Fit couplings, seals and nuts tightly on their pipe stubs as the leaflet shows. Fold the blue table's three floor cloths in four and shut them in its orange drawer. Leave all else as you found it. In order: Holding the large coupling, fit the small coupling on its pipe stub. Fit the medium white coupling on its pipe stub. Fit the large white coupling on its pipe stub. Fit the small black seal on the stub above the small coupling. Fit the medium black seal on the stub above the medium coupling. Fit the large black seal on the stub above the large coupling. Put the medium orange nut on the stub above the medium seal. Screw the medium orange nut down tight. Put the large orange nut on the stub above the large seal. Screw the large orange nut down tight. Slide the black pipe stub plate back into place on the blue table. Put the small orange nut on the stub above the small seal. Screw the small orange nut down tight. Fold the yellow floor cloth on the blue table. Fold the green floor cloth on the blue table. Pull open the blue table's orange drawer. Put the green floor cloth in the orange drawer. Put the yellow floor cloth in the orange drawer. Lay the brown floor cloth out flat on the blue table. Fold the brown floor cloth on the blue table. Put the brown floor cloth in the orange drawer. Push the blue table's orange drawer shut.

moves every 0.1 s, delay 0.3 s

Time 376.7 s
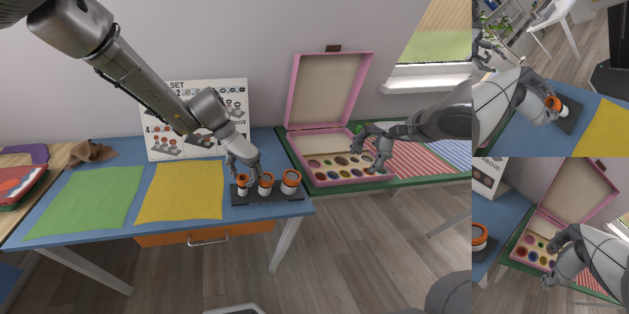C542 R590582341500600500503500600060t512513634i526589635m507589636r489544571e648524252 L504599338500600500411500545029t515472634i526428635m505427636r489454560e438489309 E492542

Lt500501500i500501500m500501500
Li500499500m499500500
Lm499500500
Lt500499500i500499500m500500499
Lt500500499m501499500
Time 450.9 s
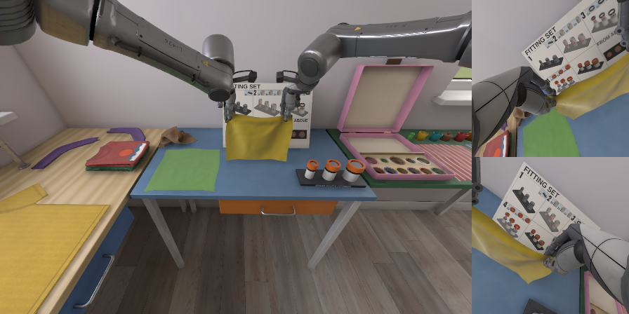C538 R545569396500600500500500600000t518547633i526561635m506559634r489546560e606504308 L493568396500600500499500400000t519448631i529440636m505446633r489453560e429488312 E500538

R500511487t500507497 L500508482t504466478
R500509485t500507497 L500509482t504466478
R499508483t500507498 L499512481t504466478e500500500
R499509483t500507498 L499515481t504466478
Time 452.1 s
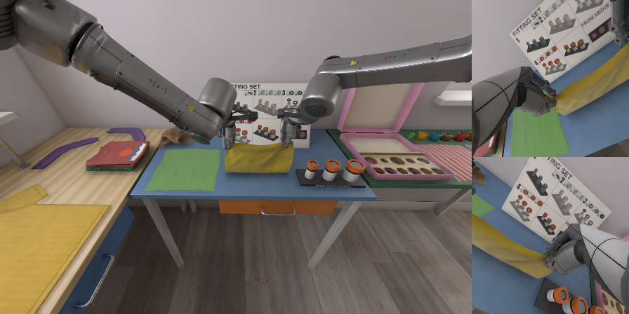C538 R545586379500600500500500600000t518547633i526561635m506559634r489546560e612505305 L493586375500600500499500400000t519448631i529440636m505446633r489453560e424489313 E500538

R499518480t500507497 L500517480t504466478
R499517481t500507497 L500518480t504466478
R499517481t500507498 L499518481t504466478
R499517481t500507498 L499517482t504466478
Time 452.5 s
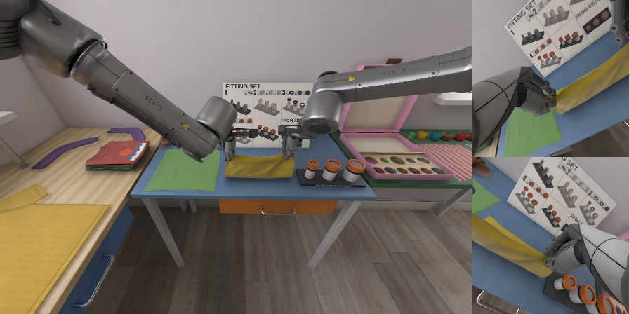C538 R545594371500600500501500600000t518547633i526561635m506559634r489546560e613507304 L493594368500600500499500400000t519448631i529440636m505446633r489453560e423492314 E500538

R499517481t500507498 L500510488t504466478
R500516482t500507497 L500503495t504466478
R500510488t500507497e498502503 Lt504466478
R499503495t500507497 L499499499t504466478
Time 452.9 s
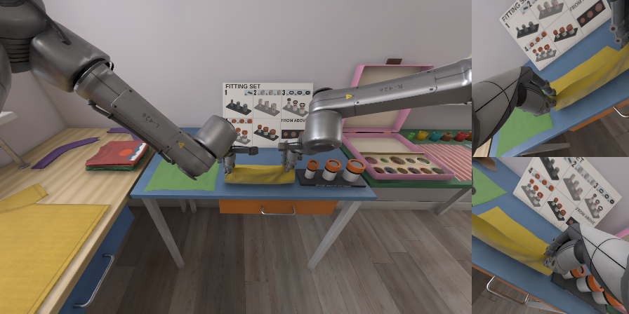C538 R545601363500600500501500600000t518547633i526561635m506559634r489546560e615509304 L493601360500600500499500400000t519448631i529440636m505446633r489453560e423496317 E500538

Rt500507498 Lt504466478
Rt500507498 Lt504466478
Rt500507498 Lt504466478
Rt500507497 Lt504466478
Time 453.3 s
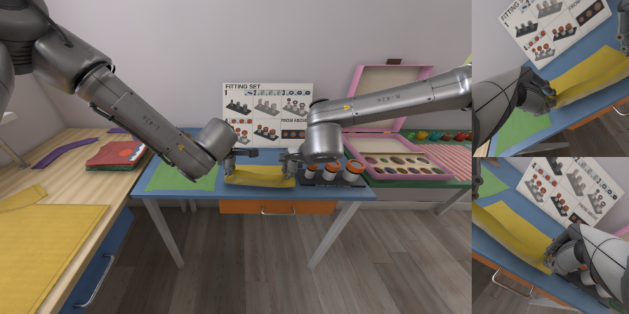C538 R545605360500600500501500600000t518547633i526561635m506559634r489546560e615510305 L493602360500600500499500400000t519448631i529439636m505446633r489453560e423497318 E500538

Rt500507497 Lt504466478
R500500500t500507497 L499500500t504466478
Rt500507498 Lt504466478
Rt500507498 Lt504466478
Rt500507498 Lt504466478
Rt500507497 Lt504466478
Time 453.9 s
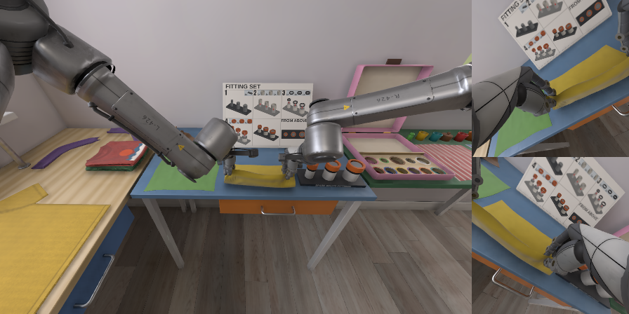C538 R545605360500600500501500600000t518547633i526561635m506559634r489546560e615510305 L493602360500600500499500400000t519448631i529439636m505446633r489453560e423497318 E500538

R500500502504500499500t500507497 L500500503502499500500t504466478
R501503508509500499500t500507497 L500502510505499500500t504466478e505506505
R501506512513500500500t500507497 L500503515507500500500t504466478
R501507514514500500500t500507498 L500504517508500500500t504466478
R500506513513500500500t500507498 L500504517508500500500t504466478
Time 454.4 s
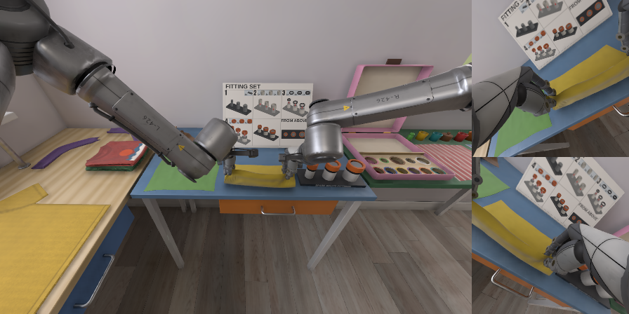C538 R545605361500600502500498600000t518547633i526561635m506559634r489546560e614510305 L493602361500600501500501400000t519448631i529439636m505446633r489453560e423498318 E500538

R500505512511500500500t500507498 L500504517508500500500t504466478
R500505511509500500500t500507497 L500505517508500500500t504466478
R500506510508500500500t500507497 L500505516508500499500t504466478e503515508
R499506510507500500500t500507497 L500506514507500499500t504466478
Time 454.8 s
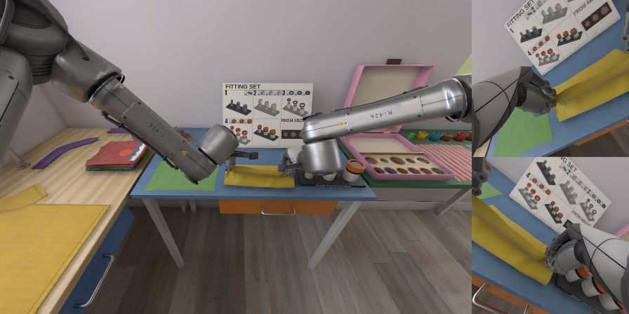C538 R546608367500598520500480598000t518547633i526561635m506559634r489546560e614515308 L494604368500599511500511401000t519448631i529439636m505447633r489453560e424502321 E500538

R499507508t500507498 L500507512507500500500t504466478
R499506505500500500500t500507498 L500509510507500500500t504466478
R500506503495500500500t500507498 L499509510507500499500t504466478e493529510
R500505501491500500500t500507497 L499510509506500499500t504466478e491530509
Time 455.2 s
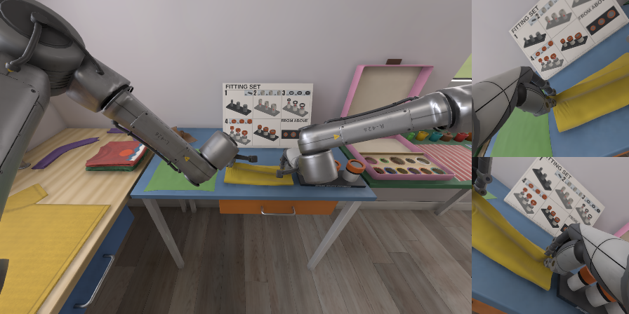C538 R546611372500595530500470595000t518547633i526561635m506559634r489546560e614520310 L494606376500598521500521402000t519448631i529439636m505447633r489453560e425507324 E500538

R499505500490500500500t500507497 L498510508505500500500t504466478e496524507
R499504500492500500500t500507497 L499509506501500500500t504466478e500512504
Rt500507498 L500506503495500500500t504466478
R500499499t500507498 L500506501491500500500t504466478
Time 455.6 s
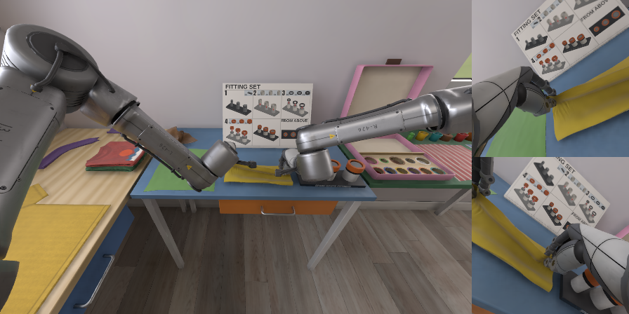C538 R546614374500597525500475597000t518547633i526561635m506559634r489546560e613520311 L494610380500595530500530405000t519448631i529439636m505447633r489453560e424516327 E500538

Rt500507498 L500505500489501499500t504466478
Rt500507497 L500504499491501499500t504466478
Rt500507497 Lt504466479
Rt500507497 Lt504466479
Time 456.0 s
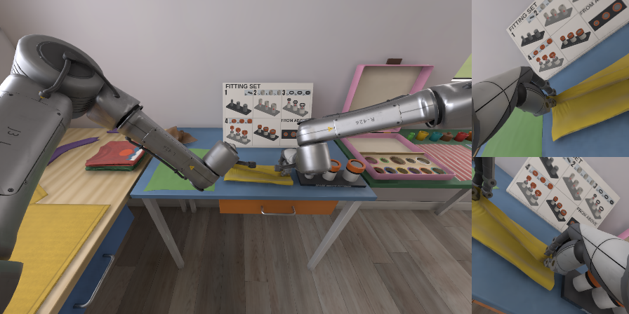C538 R546615374500598518500482598000t518547633i526561635m506559634r489546560e612519312 L494614382500597525500525403000t519448631i529439636m505447633r489453560e424518328 E500538

Rt500507498 L499499499t504466479
Rt500507498 Lt504466478i491526488
Rt500507498 Lt504466478
R499499499499500500500t500507497 Lt504466478
R500501500496501500500t500507497 L499501500497500500500t504466478
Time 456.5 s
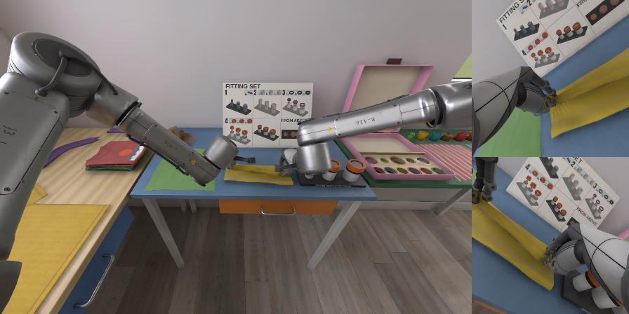C538 R546615374500598518500482598000t518547633i526561635m506559634r489546560e612519311 L494615382501598517499517402000t519448631i529439636m505446633r489453560e424517327 E500538

R500503500494502500500t500507497 L499503501494501501500t504466478
R500504501493502500500t500507498 L499504501492503501500t504466478
R500504500492502500500t500507498 L499503500492503500500t504466478e504495499
R499503501492502500500t500507498 L500503500492502500500t504466478
R499502501493502500500t500507497e490498506 L500503500493502500500t504467479
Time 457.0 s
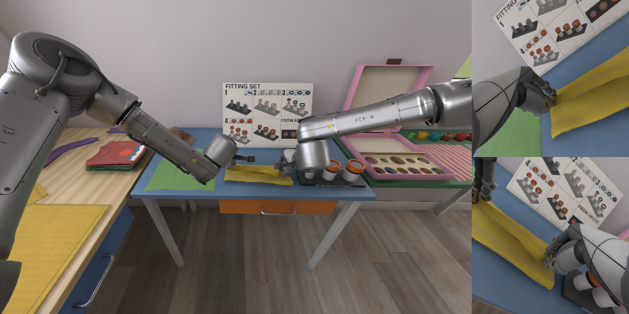C538 R546616374500599513502487599000t518547633i526561635m506559634r489546560e611519312 L494616382500599513499513401000t519448631i529439637m505446633r489453560e424517327 E500538

R499502501495501500500t500503499i499496499m500498500r500499502 L500502501495502500500t502476486i493520491m500511493r500501502
R500501502t499497500i500499499m501501500r500499506 L499501502t500494498i495511496m501502499r500503507
R500501502t498491501i500504500m501506501r500497510 L499501502t498512503i497500499m501492502r500502507
R500500502t499493501i500502500m501504501 L500501503t498511503i496503499m500495502r500501506
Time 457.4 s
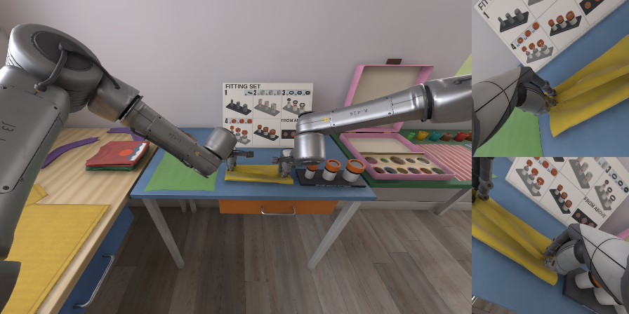C538 R546618374500600502505498600000t518547633i526561635m506559634r489546560e608518314 L494618382500600502495502400000t519447631i529439637m505447633r489453560e426515327 E500538

R499500503t498491501i500505501m500507502 L499501503t497515503i497501498m501491502r500501505
R499499503t499493501m500504501 L499500502t498510502i498501499m500495501
R500499502t498491500i500508501m500505500 L499500502t498511501i499496499m500493500
R500500502t499494501i500506501m500501500 L500500502t499507501m500498500
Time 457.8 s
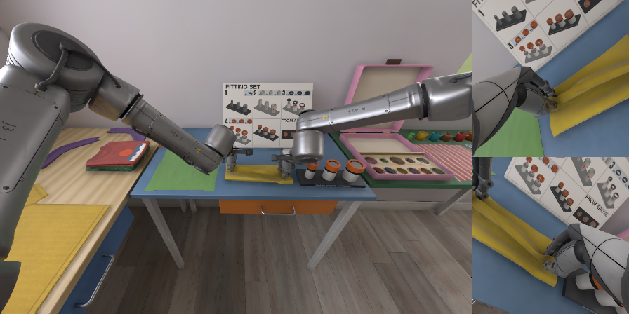C538 R546618375500600500505500600006t517540634i525562635m507562635r489543570e607518314 L494618384500600500494500400000t518455633i526439636m507442635r489456568e426515327 E500538

R500500502t499493500i500508500m500503500 L499500502t498509500i501494501m500497500
R500500502 L499500502i501497501m500499500
R500500502t499493499i501509500m500505500 L499500503t499509500i501495501m500496500
R500499502t499495500i501506500m500503500 L500500503t499506500m500498500
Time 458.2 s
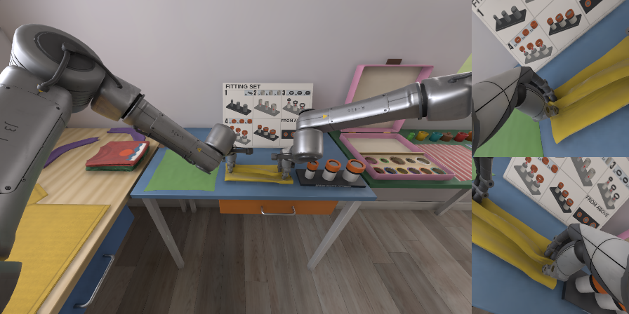C538 R546618376500600500505500600019t515532634i525567635m507567635r489543571e607518314 L494618385500600500494500400013t516465635i524437634m507434635r489457571e427515327 E500538

R500499503t499493500i501508500m500505500 L500500502t499507499i500492500m500495500
R499499503i500506500m500504500 L499500502t499504499m500498500
R499500502t499496500i500508500m500507500 L499500502t499505499i500490500m500495500
R499500502t499496500i500508500m500506500 L500500502t499507500i500487501m500493500
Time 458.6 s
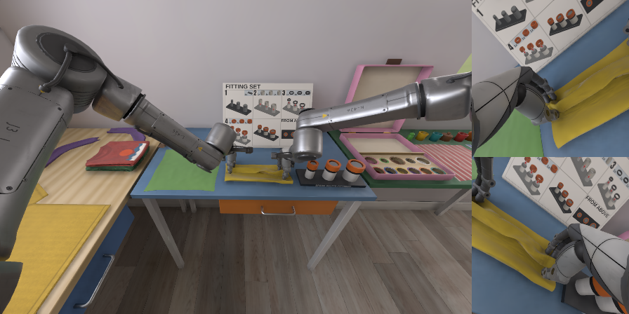C538 R547618378500600500505500600032t514525634i526575635m507572635r489543571e607518314 L494618386500600500494500400024t515473634i525433635m507432635r489457571e427516327 E500538

R500499501i500506500m500505500 L500500501t499509500i500484500m500490500
Li501487500
Rt500501500i500503500m500499500 Lt500499501i501491500
Rt501507499i499498500m500496499r500500499 Lt500496500m500501499
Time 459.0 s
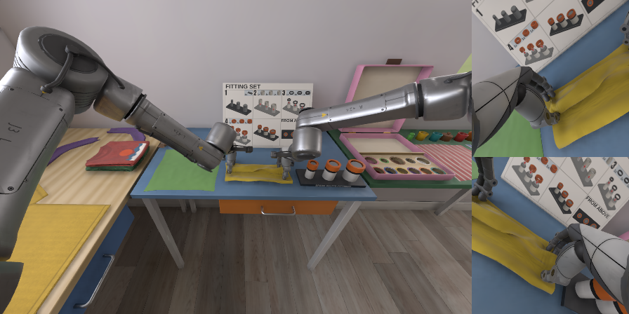C538 R546618379500600500505500600045t514520634i526584635m507578635r489543571e607518315 L494618387500600500494500400038t514479633i525424635m507426635r489457571e427516328 E500538

Rt501512499i499494500m500495499r500500497 Lt501487499i499506500m500506499r500500499
Rt501512498i499493500m500495499 Lt502478496i499513499m500511497r500500497
Rt500508499i500495500m500496499r500500497 Lt502473493i499516498m499512496
Rt500503500i500497500m500497500r500500497 Lt501483496i499512499m500509498r500500497
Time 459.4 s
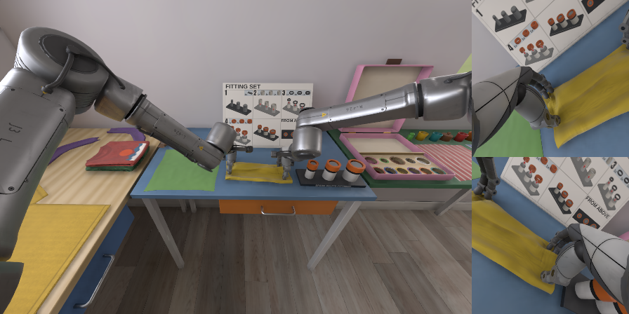C538 R547618379500600500505500600046t514521634i526587635m507579635r489543571e607518315 L494618388500600500494500400050t513482634i526412635m507419635r489457571e427516328 E500538

Rt498489502i501499501m500506502r500500504 Lt499497500i500505500m500503501r500500497
Ri501501501 Lt498506503i500501501r500500497
Rm500506501 Lt498507503m500500502r500500497
Lt498506502r500499497
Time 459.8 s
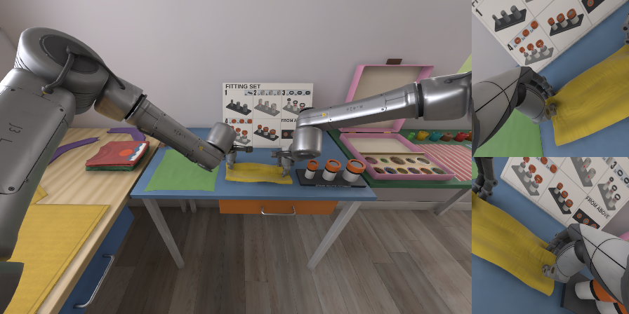C538 R547618379500600500505500600028t516532633i525580635m507573634r489543567e607518315 L494618387500600500494500400010t518456629i525428633m506433631r489457568e427516327 E500538

Lt499504502
Li501500501m500500501r500498499
Lt499503501i501499501r500499501
R499499499 L499499499r500500503
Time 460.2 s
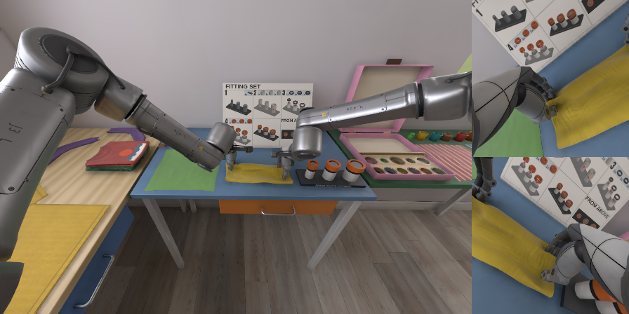C538 R547618379500600500505500600043t514521634i526580636m507580636r489543571e607518315 L494618388500600500494500400016t517463632i525429634m507433634r489456564e427516328 E500538

R499495500 L499495499i500500501r500501504
R499491500i500501500 L500491500
R500488500 L500488501r500501502
R500487501 L499487501i500500499r500500502
R499485505 L498485502t500503500m500496500r500501504e503490497
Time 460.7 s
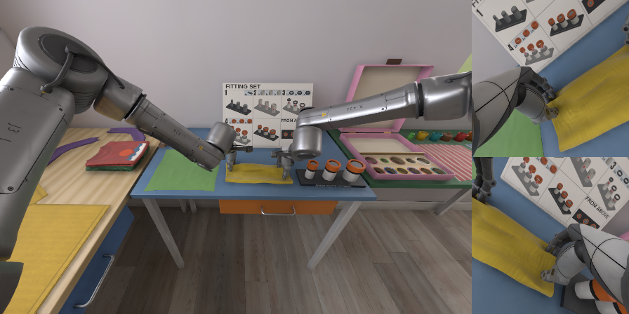C538 R546617379500600500505500600043t514521634i526581636m507581636r489543572e607518314 L494618387500600500494500400020t516467634i526428635m507433635r489456566e427516327 E500538

R499482510i500499500 L497483504t499506501i500497500m500492501e503489496
R499479514 L496480507t499509500i500493500m500490500r500500502e502488495
R500478517 L495478509t498509500i500491500m500490500
R500478518 L495476510
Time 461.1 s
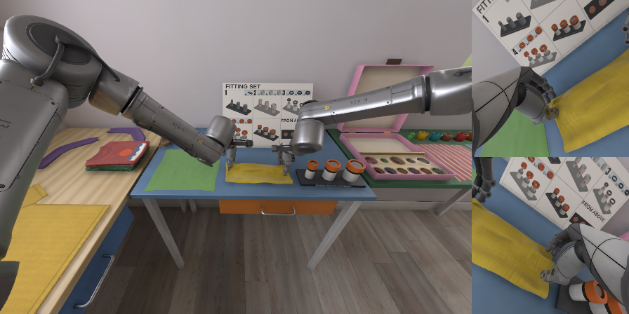C538 R547612380500600500505500600044t514521634i526581636m507581636r489543572e607516313 L494613388500600500494500400021t516468634i525429635m507432635r489456569e427512326 E500538

R499479516 L495478509
R499486510 L497486505
hold
hold
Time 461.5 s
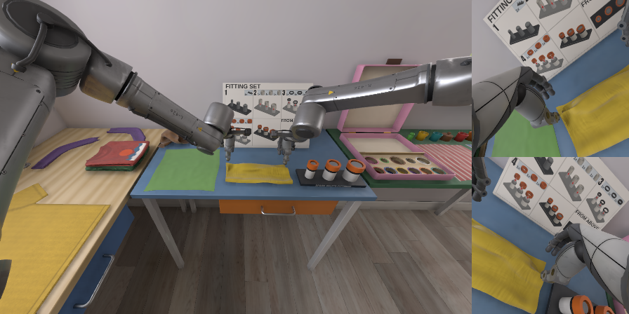C538 R547604387500600500505500600044t514521634i526580636m507581636r489543572e606513313 L493604392500600500494500400042t514478634i525420635m507420635r489456571e427506323 E500538

hold
R479498500 L479498498500499500500e486499497
R458497500500499500500 L458498497500498500500e470497492
R446497500 L446498497500498499500e456504490
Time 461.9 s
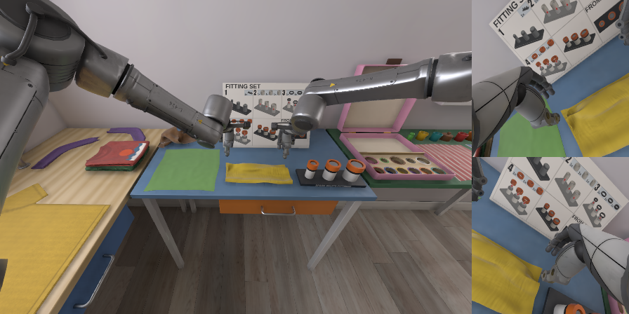C538 R546601390500600500505500600044t514521634i526580636m507581636r489543572e606513313 L492601394500600500494500400044t514479634i525419635m507419635r489456571e427504322 E500538

R447497500500498500500 L447498496500498499500e453511490
R449497501501498500500 L449497496500498500500e458507487
R450497500501498500500 L450498496e465502485
R451500499501498500500 L451500496500498500500e463508485
